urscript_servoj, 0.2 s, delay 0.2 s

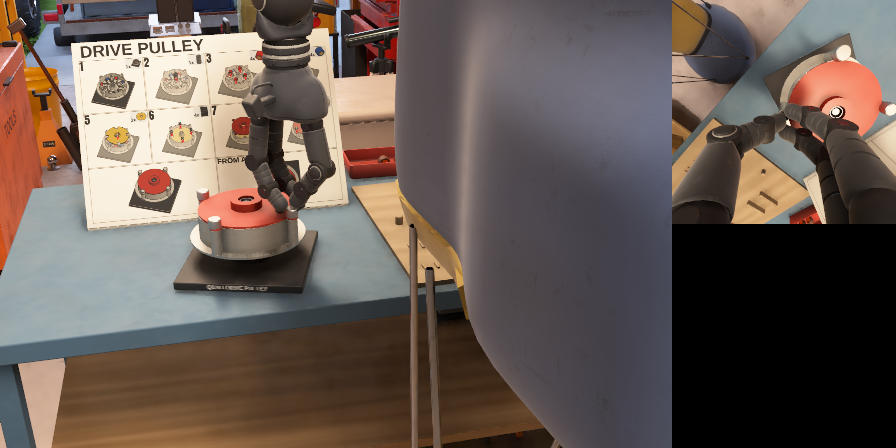R joints 94 3 -106 110 -73 -2 159, 547 173 118, -1 0 -100, 80 61 -1, 0, tips 0 -9 174, 15 9 178, -15 3 175. Torso joints 850. Camera -428 410 534, 87 -26 -42, -30 -95 -2
servoj([1.6333, 0.0484, -1.8554, 1.9252, -1.2815, -0.0322, 2.7825])
rq_move(255)
set_thumb([0.000, -0.009, 0.174])
set_index([0.015, 0.009, 0.178])
set_middle([-0.015, 0.003, 0.175])
set_torso([0.850])

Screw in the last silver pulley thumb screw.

rq_move(156)
set_thumb([0.000, -0.046, 0.177])
set_index([0.015, 0.044, 0.179])
set_middle([-0.015, 0.040, 0.179])
